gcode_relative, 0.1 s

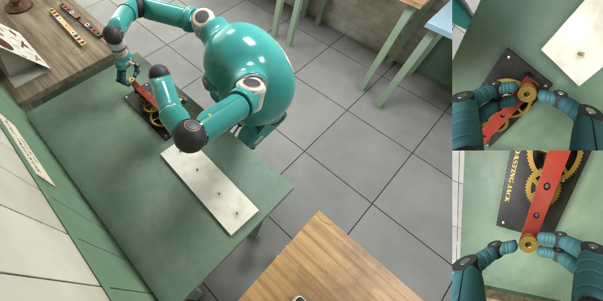R 469 -187 89, 0 1 -100, 75 66 0, 27, tips 0 -23 130, 12 21 131, -12 21 130. L 365 89 88, 1 -1 -100, 55 83 0, 27, tips 0 23 129, 12 -22 131, -12 -21 131. Base. Camera 412 799 956, -19 -47 -86, -92 39 0

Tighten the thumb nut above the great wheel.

T1 G91 G1 X0.0 Y0.0 Z0.0 A-0.1 B-0.2 C1.1 S26.3
T2 G91 G1 X0.0 Y0.0 Z0.0 A0.1 B-0.1 C1.2 S27.3
